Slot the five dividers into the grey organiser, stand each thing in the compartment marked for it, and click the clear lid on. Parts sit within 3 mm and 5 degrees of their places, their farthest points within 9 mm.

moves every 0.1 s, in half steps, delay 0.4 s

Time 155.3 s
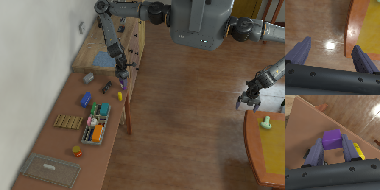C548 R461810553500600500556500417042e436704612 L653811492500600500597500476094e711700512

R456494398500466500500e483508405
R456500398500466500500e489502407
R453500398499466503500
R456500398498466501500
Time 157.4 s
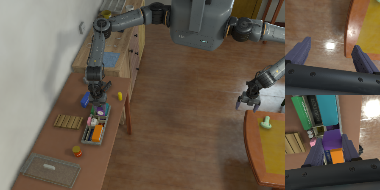C548 R431799486500600500599500487042e439701553 L653811492500600500597500476094e711700512

R500544500
R499536498
R500532500
R500528500
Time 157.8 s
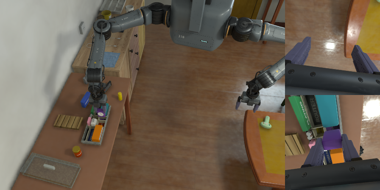C548 R431803486500600500599500487042e440704552 L653811492500600500597500476094e711700512

R501522502
R500512500
R500506500
hold
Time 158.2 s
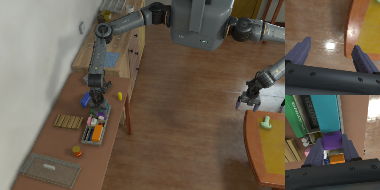C548 R431812486500600500599500486042e441708550 L653811492500600500597500476094e711700512

hold
R500500500500500500513
hold
hold
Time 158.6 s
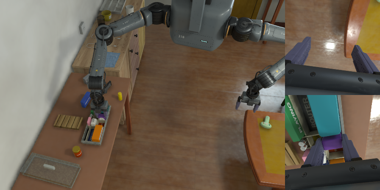C548 R431815486500600500599500486042e442710550 L653811492500600500597500476094e711700512

hold
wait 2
R500498500
R500492500
R500474500500498500500
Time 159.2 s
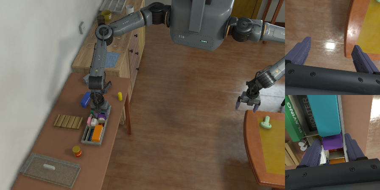C548 R431815486500600500599500486055e442710549 L653811492500600500597500476094e711700512

R500450500500492500500
R491444519500484500539
R477454555500474500500
R465472590500470500500e467470589
R458488606500468500500e469476597
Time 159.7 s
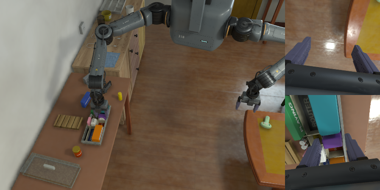C548 R431812486500600500599500487055e441709550 L653811492500600500597500476094e711700512

R456498610500466500500
R454500611500466500500
R455500613502468499500
R455500613502468499500
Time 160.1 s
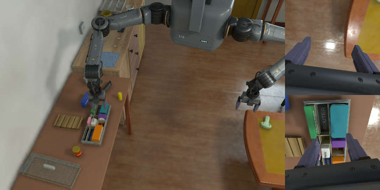C548 R426802497500600500600500505068e436702563 L653811492500600500597500476094e711700512

R456500610500468500500
R455500613500468500500
R455500613500466500500
R456500610500466500500
